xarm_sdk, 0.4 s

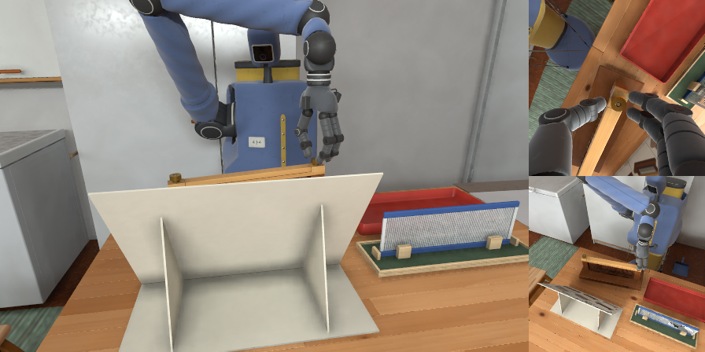R 562 123 1046, -1 0 -100, 80 60 -1, 35, tips 0 -30 177, 15 28 178, -15 28 178. Base. Camera 1411 -6 1283, -94 -1 -33, -1 100 -2
arm.set_servo_cartesian([562.4, 122.6, 1045.7, -179.5, 0.0, 126.6])
arm.set_gripper_position(197)
arm.move_thumb(0.0, -29.6, 176.7)
arm.move_index(15.2, 28.2, 178.1)
arm.move_middle(-15.2, 28.2, 178.1)
base.move(0.0, 0.0, 0.0)

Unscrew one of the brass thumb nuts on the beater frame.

arm.set_servo_cartesian([563.5, 121.6, 1043.4, -179.5, -0.1, 123.6])
arm.set_gripper_position(136)
arm.move_thumb(0.0, -24.6, 176.7)
arm.move_index(15.2, 23.2, 178.1)
arm.move_middle(-15.2, 23.2, 178.1)
